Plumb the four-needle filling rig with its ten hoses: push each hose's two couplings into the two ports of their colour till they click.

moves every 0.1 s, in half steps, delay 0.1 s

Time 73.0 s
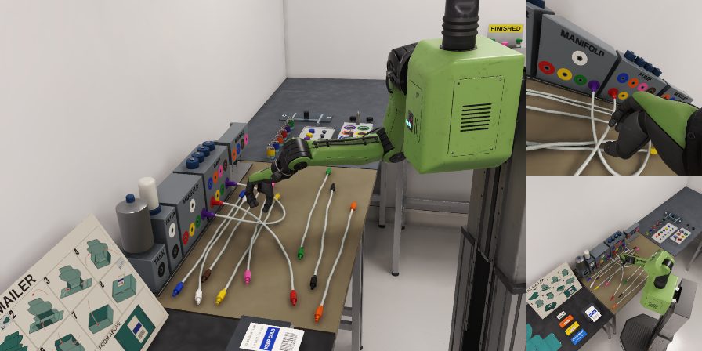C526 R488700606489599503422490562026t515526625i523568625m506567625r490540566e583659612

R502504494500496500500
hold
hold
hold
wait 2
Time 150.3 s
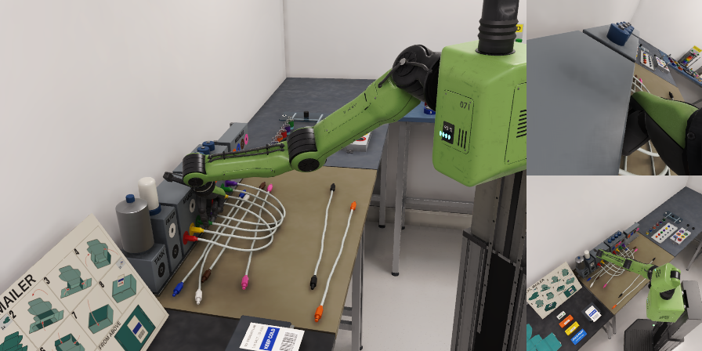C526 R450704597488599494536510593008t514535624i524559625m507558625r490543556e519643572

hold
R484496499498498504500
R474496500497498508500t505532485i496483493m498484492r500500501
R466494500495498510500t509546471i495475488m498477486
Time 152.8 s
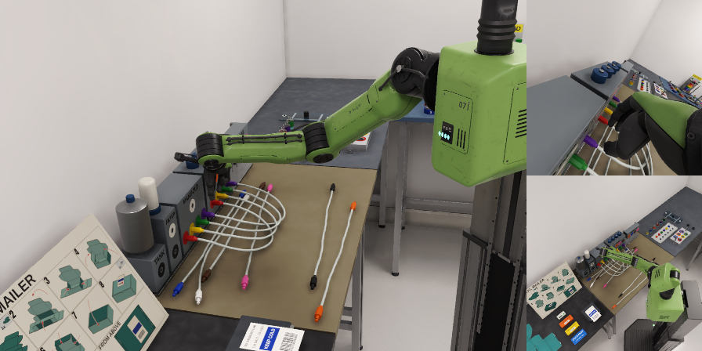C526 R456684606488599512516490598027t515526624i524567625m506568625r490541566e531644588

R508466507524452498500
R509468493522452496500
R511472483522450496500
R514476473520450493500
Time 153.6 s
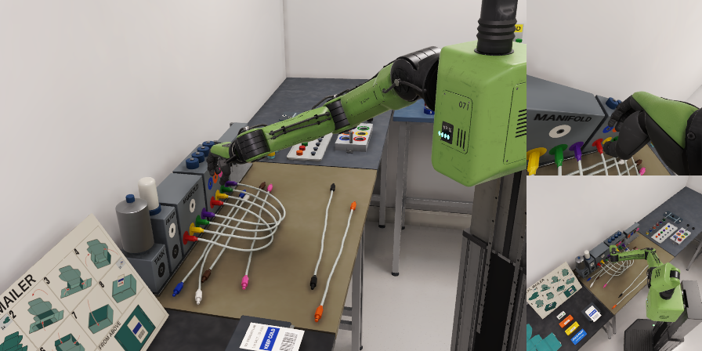C526 R461672602478592531446462575027t515526624i524567625m506568625r490541566e547634610

R516498469509474493500
R507500482504486496500
hold
hold
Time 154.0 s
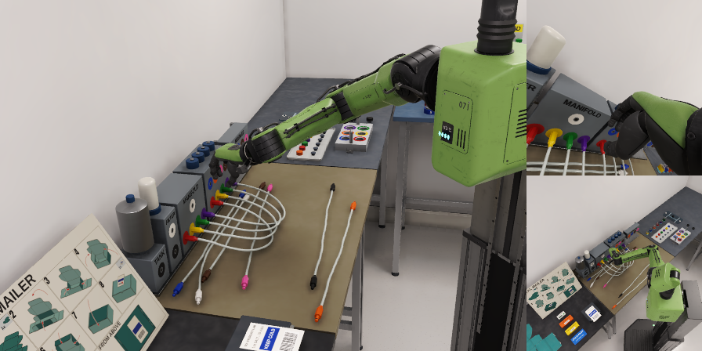C526 R464671595476591533430460559027t515526624i524567625m506568625r490541566e549629614

hold
hold
hold
B500500504
B500500515
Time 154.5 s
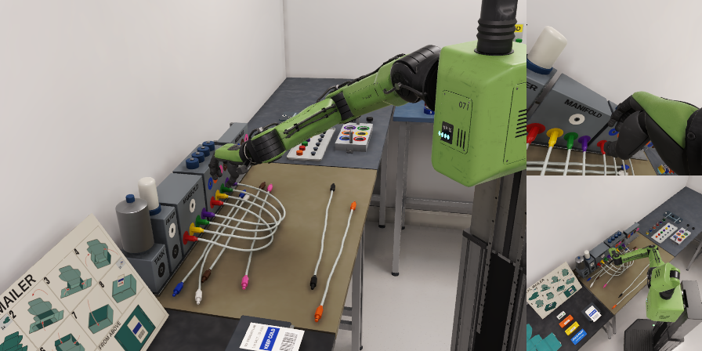C526 R464671595476591533430460559027t515526624i524567625m506568625r490541566e549629613

B500500532
R500500496 B500500548
R498498494 B500500560
B500500568
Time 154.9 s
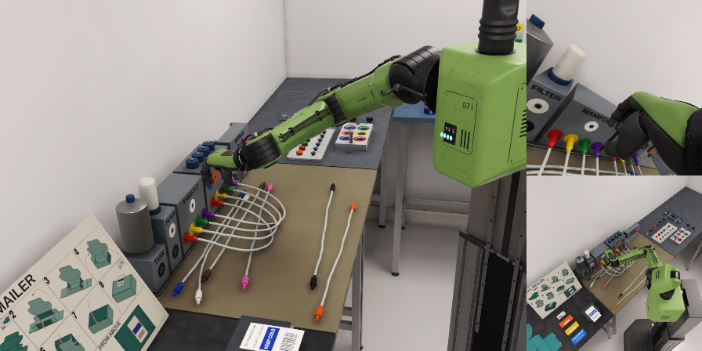C526 R458671583474591531425461554027t515526624i524567625m506568625r490541566e541629608

R500500498500500500500 B500500571
B500500570
B500500564
B500500553
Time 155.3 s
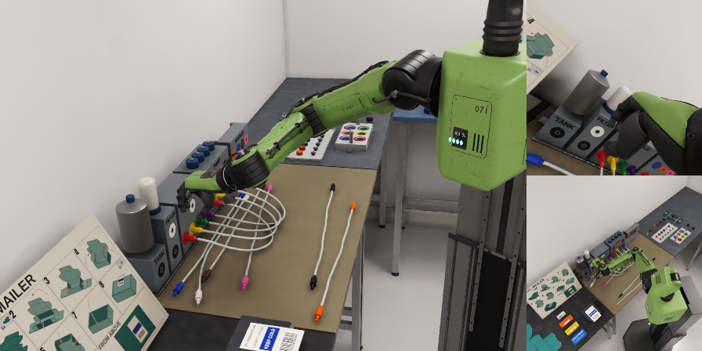C526 R447671549468592525416461537027t515526624i524567625m506568625r490541566e524630591

B500500539
B500500523
B498500507
R502500504 B487500493
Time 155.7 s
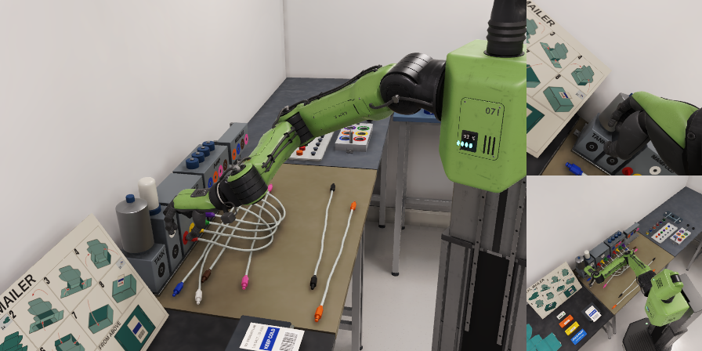C526 R444671527465591521412461526027t515526624i524567625m506568625r490541566e515630579

B471500483
B456501476
R509494511 B448501472
B448501473
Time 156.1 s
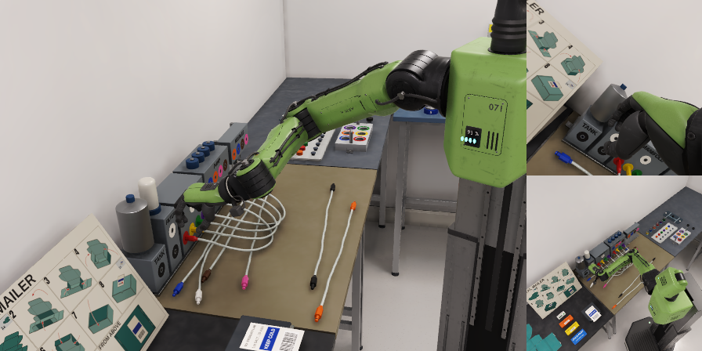C526 R451672541466591522413461529027t515526624i524567625m506568625r490541566e524629590

R500498500500500500500 B455501477
B468501483
R495502492 B485500493
hold
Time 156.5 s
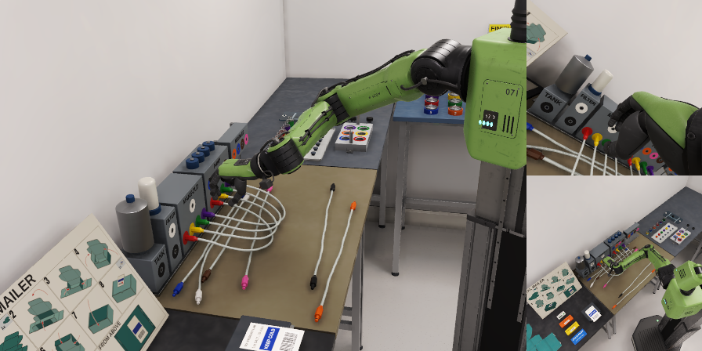C526 R468671569467591524416460536027t515526624i524567625m506568625r490541566e543629611

hold
hold
hold
R504498504
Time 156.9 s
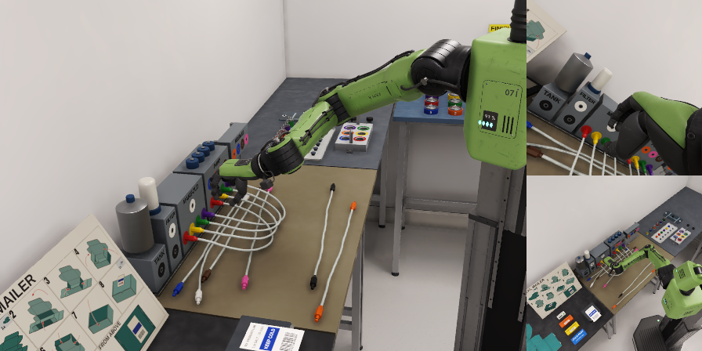C526 R467671568468591525415461536027t515526624i524567625m506568625r490541566e543629611

hold
hold
hold
hold
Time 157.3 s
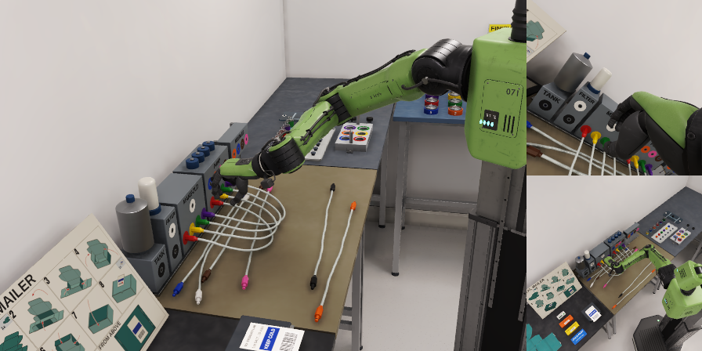C526 R468671568468591524415461536027t515526624i524567625m506568625r490541566e543629611

hold
R478514501496502498500
R452532499492504493500
R431554489489502489500
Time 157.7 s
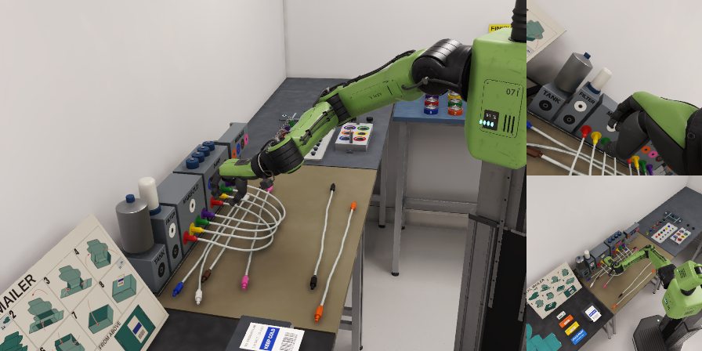C526 R466672568468592524415461537027t515526624i524567625m506568625r490541566e543631610

R419570478487500485500
R423580459483494483500
R434580437483490483500
R449572422483486485500
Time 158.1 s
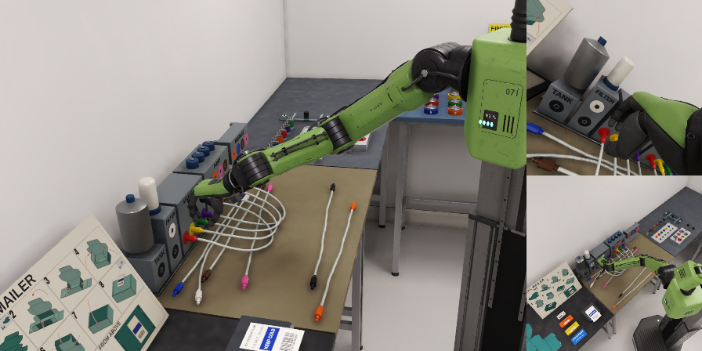C526 R451686563479597515412475540027t515526624i524567625m506568625r490541566e542645593

R462560417485486489500
R477542432488488493500
R487524453494490496500
R496510478
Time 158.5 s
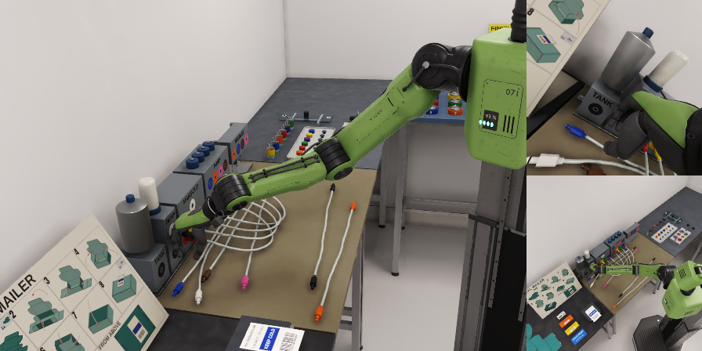C526 R443700547487599503407487533027t515526624i524567625m506568625r490541566e537652573

hold
R500500500
R500500500500500500500
R498504498t500501500i499499500
R485522489496498498500t500506499i499497499m500498499r500500499
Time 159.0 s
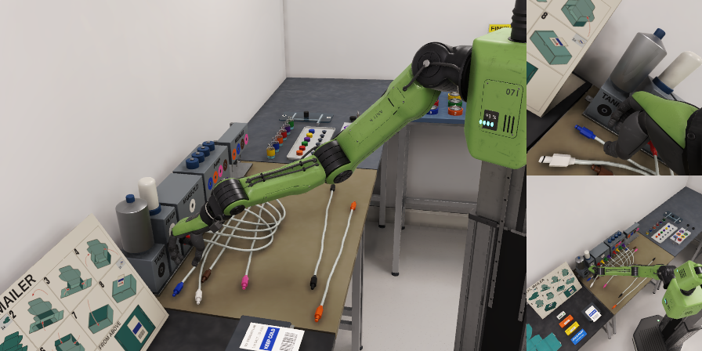C526 R442701544488599502406488531027t515526624i524567625m506568625r490541566e537652571

R473540480494498496500t500501500i500499500m501500500
R472548476492496495500m500499500r500499500
R477548478494496496500m500502501
R483546485494496496500m500506502
